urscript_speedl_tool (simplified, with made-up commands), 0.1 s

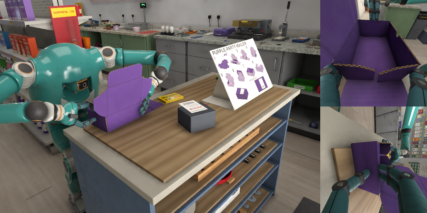R -300 434 918, 61 42 67, 29 -91 31, 19, tips 0 -17 146, 12 19 147, -12 19 147. L -159 466 1062, -62 52 -59, -69 0 72, 126, tips 0 84 141, 12 -79 144, -12 -75 146. Base. Camera 513, -2 41 91, 100 5 0

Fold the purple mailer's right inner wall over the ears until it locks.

right: speedl(in_tool([-0.005, 0.027, -0.017, 0.00, 0.00, 0.00]), a=5)
right: rq_move(253)
right: set_thumb([0.000, 0.000, 0.000])
right: set_index([0.000, 0.000, 0.000])
right: set_middle([0.000, 0.000, 0.000])
left: speedl(in_tool([0.000, 0.000, 0.000, 0.00, 0.00, 0.00]), a=5)
left: rq_move(0)
left: set_thumb([0.000, 0.008, -0.019])
left: set_index([0.000, -0.010, -0.012])
left: set_middle([0.000, -0.010, -0.010])
set_base([0.000, 0.000, 0.00])
